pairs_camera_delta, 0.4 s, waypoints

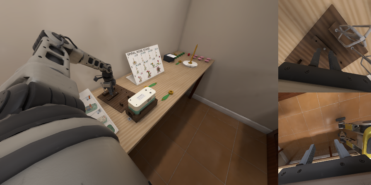R 346 168 122, 0 74 67, -71 47 -52, 60. L -218 -4 739, 0 74 67, 6 -67 74, 26. Base. Head 45 42. Camera 552, 0 -74 -67

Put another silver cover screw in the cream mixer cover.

R: position x=+0 y=+0 z=+0 | L: position x=+2 y=+20 z=+15 rotation rx=+0.0 ry=+0.5 rz=-0.6 | base forward=+0 left=+0 turn_left=+0.0 | head pan=-0.1 tilt=+0.0
